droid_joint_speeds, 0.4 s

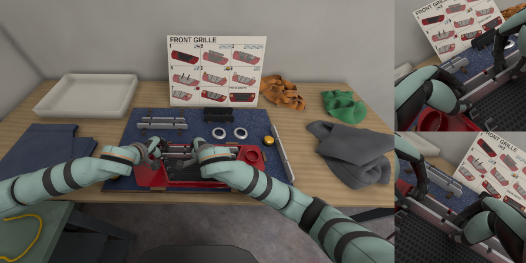R joints 41 20 -48 117 37 -105 107, 457 17 48, 11 30 -95, 99 -5 10, 12, tips 12 27 104, 18 51 106, 3 53 105. L joints 41 56 -51 128 41 -72 103, 460 112 49, 9 -37 -92, -99 4 -12, 15, tips 13 -26 104, 18 -53 105, 3 -54 104. Torso joints 205. Base. Head 0 41. Camera 163 1 540, 63 0 -78, 0 -100 0

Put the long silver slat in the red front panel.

[0.05, 0.27, 0.29, 0.27, 0.50, 0.05, -0.38, 0.76, 0.000, -0.010, 0.000, 0.000, 0.012, 0.000, 0.000, 0.006, 0.000, 0.19, 0.24, 0.15, 0.26, 0.46, -0.14, -0.04, 0.62, 0.000, 0.019, 0.000, 0.001, -0.019, 0.000, 0.001, -0.006, -0.001, 0.000, 0.000, 0.000, 0.000, 0.00, 0.00]
